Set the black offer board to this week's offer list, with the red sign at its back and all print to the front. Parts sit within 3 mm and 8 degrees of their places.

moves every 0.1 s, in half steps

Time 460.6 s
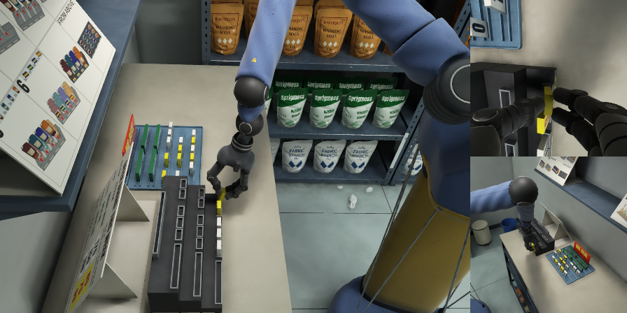C544 R499734455478597492598522500008t500484676i515514678m485514678e544568531

R486504491510498477500
R486506491512500476500
R488506491510500480500
R492506493510500483500
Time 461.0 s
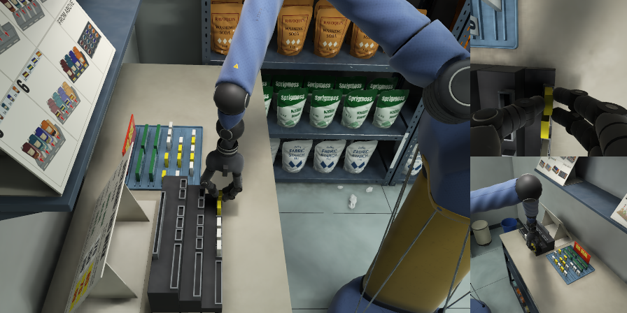C544 R496736453493600498600507501008t500484676i515514678m485514678e536569523

hold
hold
R503496500
hold
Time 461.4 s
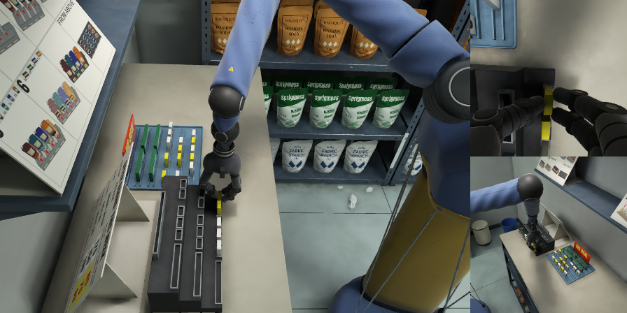C544 R496736453496600500600504501008t500484676i515514678m485514678e533571521

Rt500505498i500496499m500495498
Rt500502500i500499500m500498500
Rt500499500i500501500m500501500
Rt500498500i500502500m500502500
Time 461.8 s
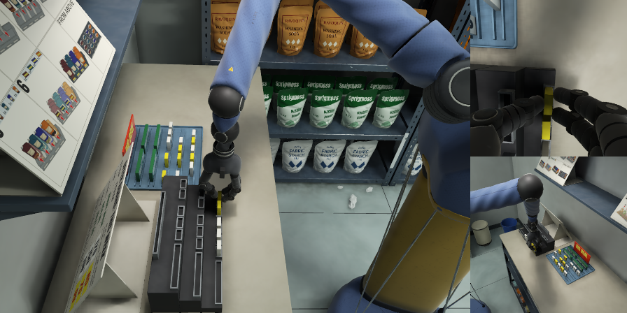C544 R496736453496600500600504501010t500483677i515515678m485515678e533571521

Rt500497500i500503500m500503500
Rt500496500i500504500m500504500
Rt500496500i500504500m500505500
Rt500497500i500504500
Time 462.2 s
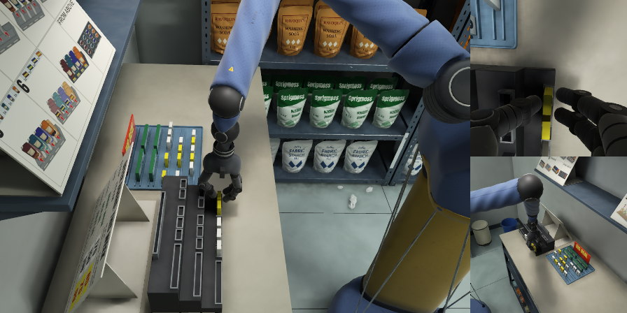C544 R496736453496600500600504501019t500478677i515520678m485520678e533571521

hold
Rt500499500
R503494500
R503476500
R500458503
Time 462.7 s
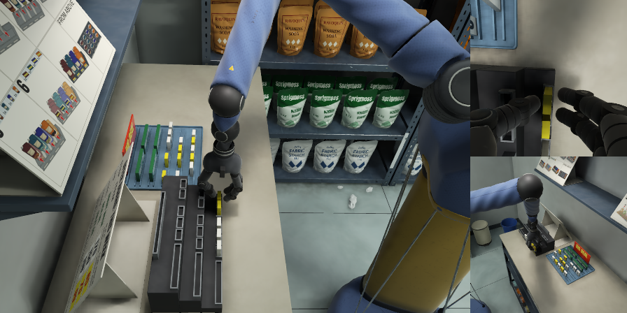C544 R496735453496600500600504501022t500477677i515522678m485521678e534570521

R489454516e524482515
R476462535499500498500e525486516
R459478559500500497500e521488514
R445492579e513494510
